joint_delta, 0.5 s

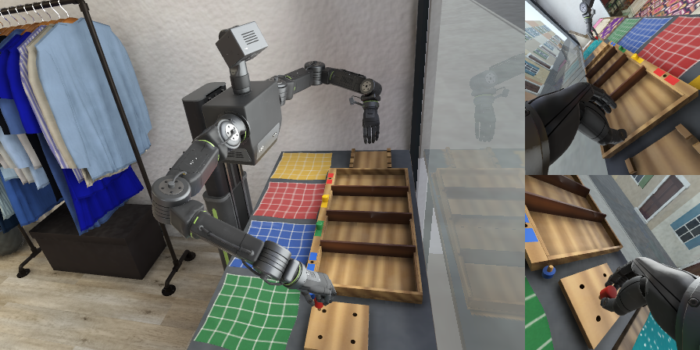R joints 27 88 -47 88 120 -43 -54, 450 -485 105, 0 -1 -100, 81 58 0, 17, tips 13 24 104, 20 53 105, 5 54 105, -8 35 50, -18 34 46. L joints 75 83 -83 110 118 -63 -63, 413 308 172, 0 0 -100, -17 99 0, 39, tips 12 -14 104, 18 -65 105, 3 -65 105, -10 -66 102, -23 -67 92. Torso joints 741. Base. Camera 692 -1072 844, -43 75 -49, 90 42 -15

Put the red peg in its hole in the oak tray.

R486523492623454542558484t500508498i499496499m500497499r500500500l500501499 L500500500500500500500499t500500500i500500500m500500500r500501500l500500500 B500500500
